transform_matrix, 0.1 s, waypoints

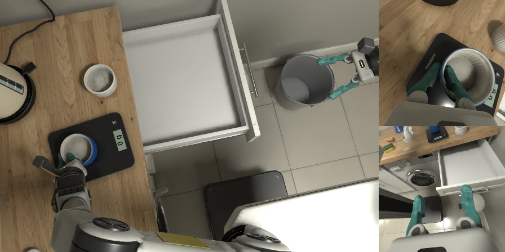R 408 -111 1109, -3 83 -56, 100 5 2, 72. L 363 577 965, 61 27 -74, 39 -92 -1, 4. Camera 221 272 1842, 19 -4 -98, -20 -98 0
right matrix: -0.047 0.998 -0.030 0.408 0.563 0.051 0.825 -0.111 0.825 0.022 -0.564 1.109; gripper: 0.072
left matrix: 0.686 0.392 0.613 0.363 0.288 -0.920 0.265 0.577 0.668 -0.005 -0.744 0.965; gripper: 0.004

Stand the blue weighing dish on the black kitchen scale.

right matrix: -0.048 0.998 -0.029 0.408 0.561 0.051 0.826 -0.112 0.826 0.023 -0.563 1.109
left matrix: 0.686 0.392 0.613 0.362 0.291 -0.920 0.262 0.576 0.667 -0.001 -0.745 0.954; gripper: 0.001
